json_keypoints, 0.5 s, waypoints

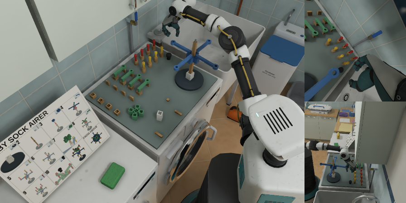R 415 -745 1054, -25 -9 -96, 93 -32 -20, 34, tips 15 22 124, 24 71 125, 7 72 125, -10 40 66, -21 39 60. Base. Camera 353 383 1901, 9 -61 -79, -99 -15 0
{"arm": {"points": [444.0, -733.4, 1169.3, 389.4, -736.0, 1059.1, 439.7, -753.2, 1048.0], "thumb": [14.7, 22.4, 124.3], "index": [23.6, 71.4, 124.9], "middle": [6.8, 71.9, 125.4], "ring": [-9.7, 40.3, 65.7], "little": [-21.4, 38.9, 59.6]}, "base": [0.0, 0.0, 0.000]}

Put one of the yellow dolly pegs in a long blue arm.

{"arm": {"points": [499.7, -755.5, 1111.0, 452.4, -747.9, 997.7, 485.3, -791.3, 994.2], "thumb": [14.7, 22.5, 124.3], "index": [23.6, 71.5, 124.9], "middle": [6.7, 72.0, 124.8], "ring": [-9.7, 40.4, 65.7], "little": [-21.0, 39.1, 58.9]}, "base": [0.0, 0.1, 0.000]}
